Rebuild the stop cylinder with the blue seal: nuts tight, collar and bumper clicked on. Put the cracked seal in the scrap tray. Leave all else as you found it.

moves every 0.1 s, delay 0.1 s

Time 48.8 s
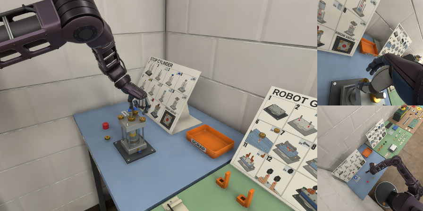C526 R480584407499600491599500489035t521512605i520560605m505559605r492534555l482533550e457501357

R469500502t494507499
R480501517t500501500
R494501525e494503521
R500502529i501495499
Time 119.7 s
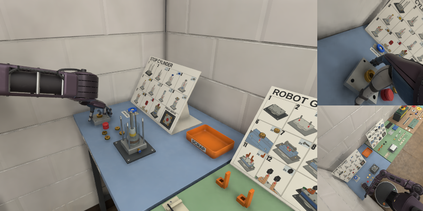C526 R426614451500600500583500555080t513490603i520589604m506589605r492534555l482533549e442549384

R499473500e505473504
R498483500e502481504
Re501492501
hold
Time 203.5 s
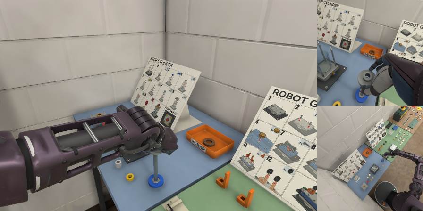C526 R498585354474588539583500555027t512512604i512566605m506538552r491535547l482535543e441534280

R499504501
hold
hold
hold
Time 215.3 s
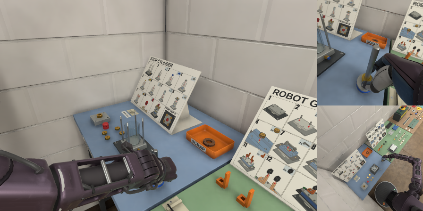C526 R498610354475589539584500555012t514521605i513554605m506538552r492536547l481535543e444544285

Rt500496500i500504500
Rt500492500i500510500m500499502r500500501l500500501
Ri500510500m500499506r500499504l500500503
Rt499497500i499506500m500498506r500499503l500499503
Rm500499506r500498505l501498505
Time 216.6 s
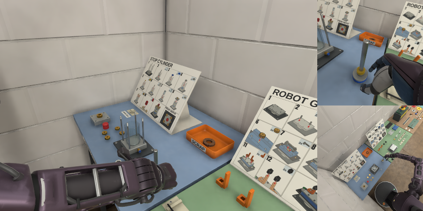C526 R496609345475589539584500554023t513514605i512564605m506536562r492534555l482533550e441541281

R457500502
R464501523
R471501538500499501500
R474500544
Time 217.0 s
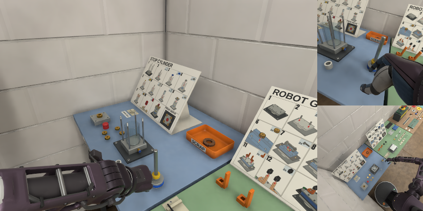C526 R481609347475589539584500555023t513514605i512564605m506536562r492534555l482533550e436534274

R474500544
R473500545
R474500543
R479500536
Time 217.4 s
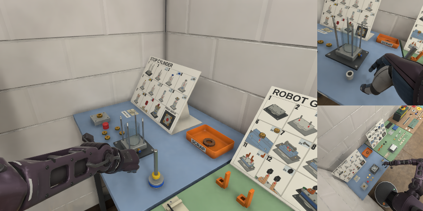C526 R470609364474589539583500555023t513514605i512564605m506536562r492534555l482533550e438540278

R485500526
R492500514
R496500506
hold
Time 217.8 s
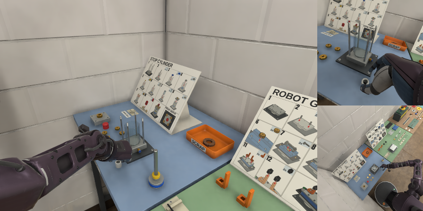C526 R465609372474589539583500555023t513514605i512564605m506536562r492534555l482533550e440547282

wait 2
R499507501t500504500i501497500
R499515501501500501500t501511498i502491499m500500498r500500499l500500498
R500519501t500505499i501496500m499500500r500499500l500500499e501508505
R500517501t500498500i500502500r500500501l501500500e501507504
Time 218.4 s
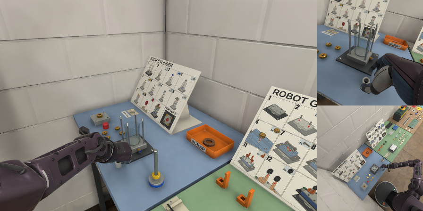C526 R465612373474588539583500555018t513518604i513561605m506536562r492534555l482533550e440549282

R500511501i499505501m500500501r500500501l500500501e501505503
R499505501l500500501e500502501
hold
hold
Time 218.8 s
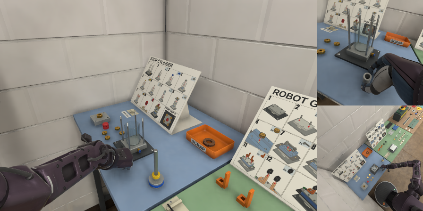C526 R465617373473588540583500555019t513517604i513562605m505536562r492534556l482533550e440551284

hold
Rt500505500i500495500
hold
Rt500505500i500495500
Rt500504500i500495500
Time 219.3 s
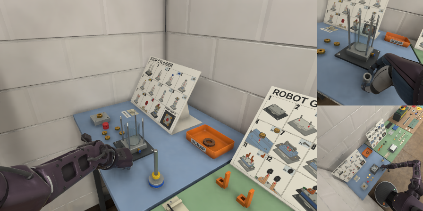C526 R465617373473588540583500555015t513519604i513559605m505536562r492534556l482533550e440551284

Rt500504500i500495500
Ri500495500
Rt500504500i500494500
Rt500502499i500497499
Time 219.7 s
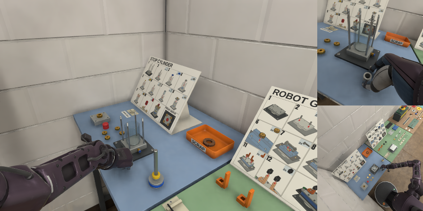C526 R465617373473588540583500555009t513523604i513554606m505536562r492534556l482533550e440551284

Rt500506498i501493497m500500499r500500498l500500499
Rt501510497i502490496m500500497l501500498
R499494501r500500497
R499484501t500511498m500500497l501501498
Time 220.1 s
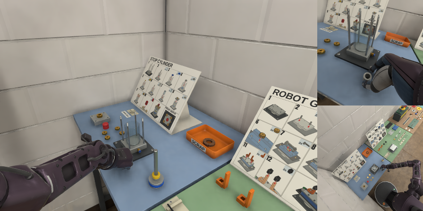C526 R465617373473588540583500555008t513524604i513552605m506536561r492534554l482533549e440551284

R499469501m500500497r500500498l501500498
R499457501r500500498l500500498
R499448500t501510497m500500497r500500498l500500498
R500444500
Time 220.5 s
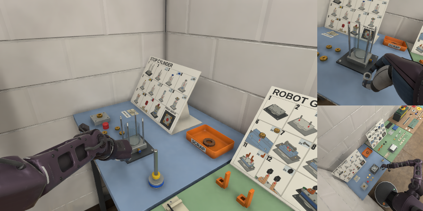C526 R465606373473588540584500555007t512524605i513552605m506536557r492534552l483533547e440545282

R504446498500500500500m500500497r500500498l500500498
R512448494
R523457487
R535469481m500501499r500501498l500501499
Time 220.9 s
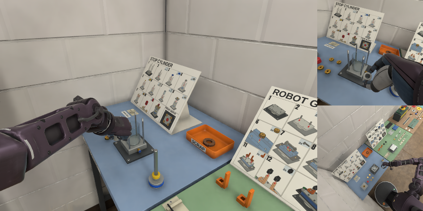C526 R467585371474588539584500555007t513524604i513552605m506536554r492534550l482533545e439535278

R543482477
R546492474
R546499474
R545504475m500501499r499501499l500501499
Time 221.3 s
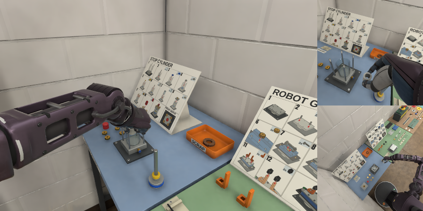C526 R483576363473588540584500555007t513524604i513552605m506537553r492535548l482534544e438531276

R535510481
R521517489
R508517495
R501510499
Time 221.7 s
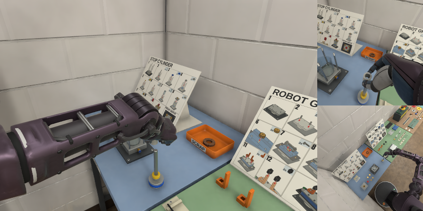C526 R497580355473588540583500555008t513524604i513552605m506538552r491535547l482535543e441534279

hold
hold
R499500501
hold
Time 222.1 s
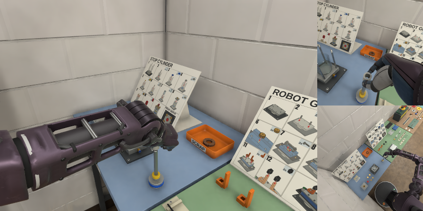C526 R498582354474588540584500555008t513524604i513552605m506538552r491535547l482535543e441535280

R499501501
R499502501
R499504501
R500505501
R500506501
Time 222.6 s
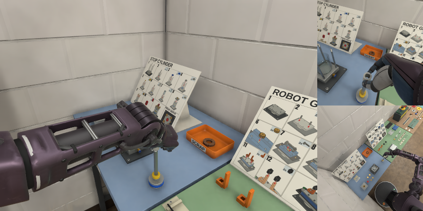C526 R498583354474588540583500555008t513524604i513552605m506538552r491535547l482535543e441535280

R499506501
hold
R499502501
hold
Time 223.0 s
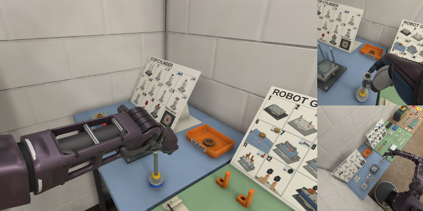C526 R498585354474588540584500555008t513524604i513552605m506538552r491535547l482535543e441536280

hold
hold
R499512501
R499526501
R499541501
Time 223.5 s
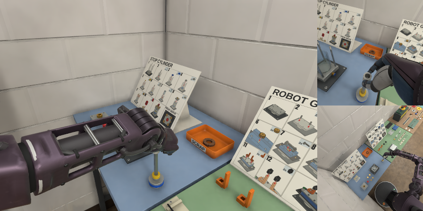C526 R498587354474588540584500555008t513524604i513552605m506538552r491535547l482535543e441537280

R500547500
R499541501
R499528501
R499513500t502510497i501492498r500501500e502503503
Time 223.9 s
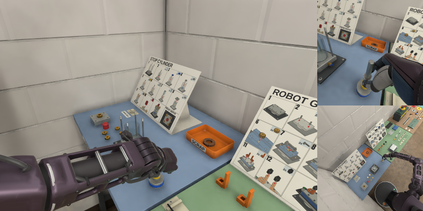C526 R498604354473588540583501555008t513524604i513552605m506538552r491535547l482535543e443544283

hold
hold
hold
Rt500509497
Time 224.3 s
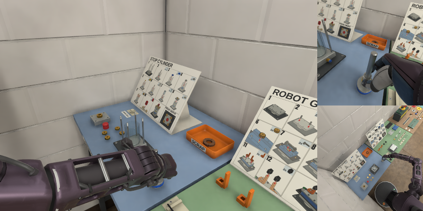C526 R498607354474588540584500555008t514525604i513553605m506538552r491536547l482535543e443545284

Rt500505499i500497500m500499503
Rt499492502i500509501m499498520r500499501
Rt498476502i502525501m498517544r500500503l501499502
Rt499469500i505532499m497545548r500499503
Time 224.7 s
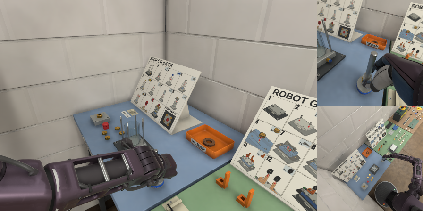C526 R498607354474588540584500555008t514524604i513554606m506536557r491536547l482535543e443544284

Rt500474498i505521499m500548532r500498506l500499504
Rt500484497i505512498r500499503l500499503
Ri503506499m502516500
Rm501509500r500500502l501499503
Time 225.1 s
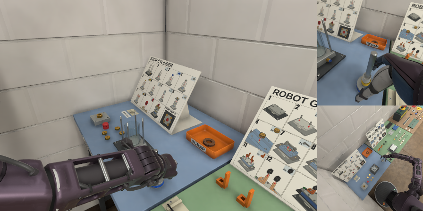C526 R498607354474588540584500555076t513493604i518584606m504581606r492534553l482534547e443545284

Ri501503499
Rt500504501i500494501m500493500r500499503
Rt500511501i500487501m500489500l500500501
Rt500515501i500487501m500489500r500500501
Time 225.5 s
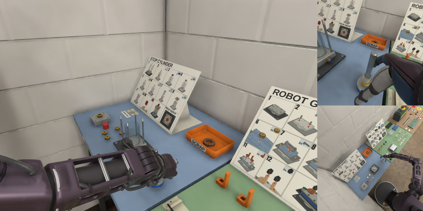C526 R498607354474588540584500555080t513491604i520587605m505588606r492534555l483533549e443545284

Rt500512500i500489500m500488500
Rt500510500i500490500m500488500
Rt500512500i500490500m500488500
Rt500513500i500490500m500488500
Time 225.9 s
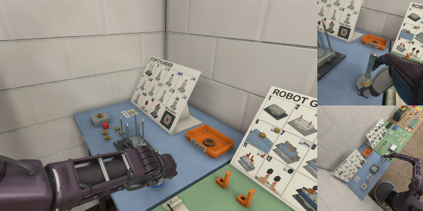C526 R498607354474588540584500555052t513506605i520571606m505571606r492534556l482533550e443545284

Ri500495500m500495500
Rt500503500i500494500m500495500
Ri500498500m500499500
Rt500503499i500495499m500496499r500500499
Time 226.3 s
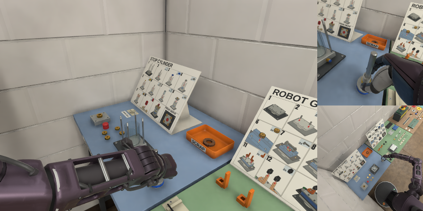C526 R498607354474588540584500555031t513518605i520562606m505562606r492534556l482533550e443545284

Rt500502500i500499500m500499500r500500499
R499497501t500504499i500497499m500497499
R499487501t499500500i500501500m501500500r500500501
R499475502499500499500r500500501
R498470503493500496500t500499500m500501500
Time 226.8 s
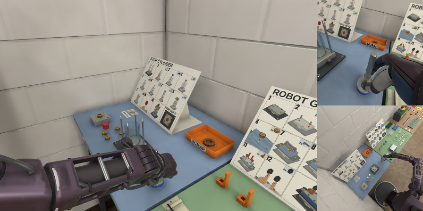C526 R498606354474588540584500555025t513520604i520558605m505558605r492534555l482533550e443544284

R497472503487500492500
R497477504483500489500
R498482504483500489500
R499485504483500489500
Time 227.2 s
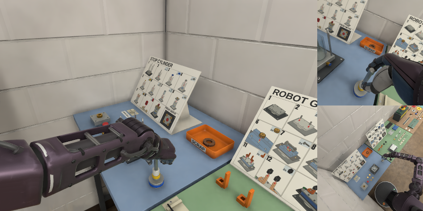C526 R498595355482595526584500555027t513520604i520559605m505559605r492534556l482533550e443538282

R499486503483500489500
R499488503485500490500
R499492503489500493500
R499495502
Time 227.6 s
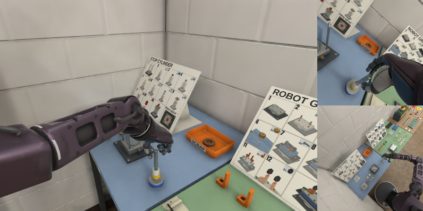C526 R498590355497600505584500555027t513520604i520559605m505559605r492534556l482533550e444537283

R499498501498500499500
hold
hold
hold
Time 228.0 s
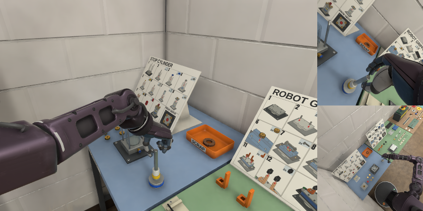C526 R498589355500600500584500555027t513520604i520559605m505559605r492534556l482533550e445537284

Rt500504500i500495500m500496500
hold
Ri500495500m500496500
Rt500503500i500495500m500496500
Rt500503500i500495500m500496500
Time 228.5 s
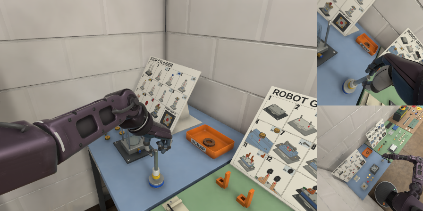C526 R498589355500600500584500555019t513523604i520554605m505555605r492534556l482533550e445537284

Ri500495500m500496500
Rt500503500i500495500m500496500
Rt500504500i500495500m500496500
Ri500494500m500496500
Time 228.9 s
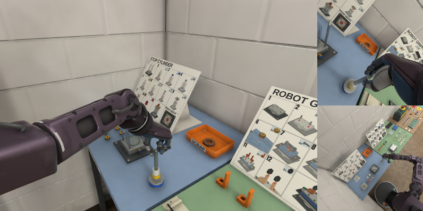C526 R498589355500600500584500555011t513526604i520548606m505550605r492534556l482533550e445537284

Rt500499500i500494500m500496500
Ri500499499m500496500
Rm500495500
Rt500502500i499499499m500499500
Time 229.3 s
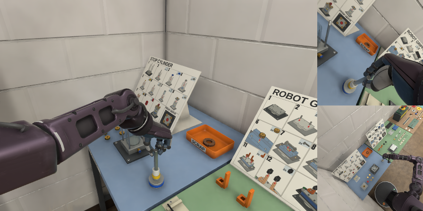C526 R498589355500600500584500555007t513525605i520544606m505545605r492534556l482533550e445537284

Rt500507499i499495499m500499499r500500499
Rt501511497i498492498m500498498r500500497l500500498
Rm500497498l501500498
Rt501511497i498493498m500496498
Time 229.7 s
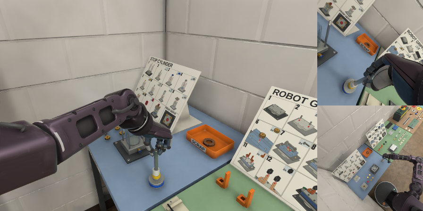C526 R498589355500600500584500555005t513527604i520544606m505545605r492534554l482533549e445537284

Rr500500498l501500498
R499499501r500500498
Ri498493497r500500498l500500498
R499496501t501511497r500500498l500500498
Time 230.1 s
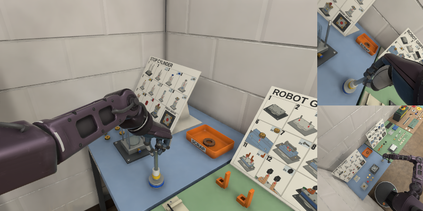C526 R498589355500600500584500555004t512527604i520543606m505544605r492534552l483533547e445537284

R499492501t501512496r500500498
R499484501i499492497r500500498l500500498
R499475501t502513496m499495497r500501498l500501498
R499465501i498492497
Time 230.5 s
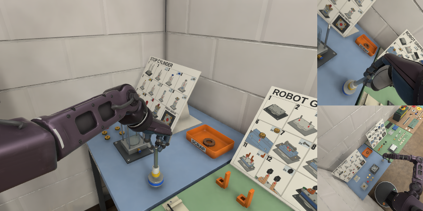C526 R498585355500600500584500555004t512527604i521543606m506545605r492533549l482533544e445537284

R498456502t502513496m499494497
R497450505r500501499l500501499
R495446509
R492447516499499501500e513491514
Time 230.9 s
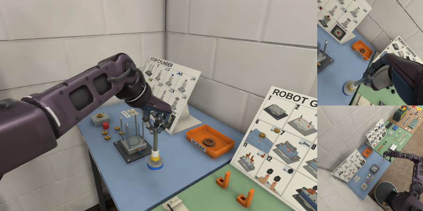C526 R498568356500600500584500555002t512528604i521542605m504545605r492535548l482534543e446533284

R489451523499499502500e517486519
R485459532498500503500r499501499l500501500
R482467540498500503500
R478476546498500503500e517459530
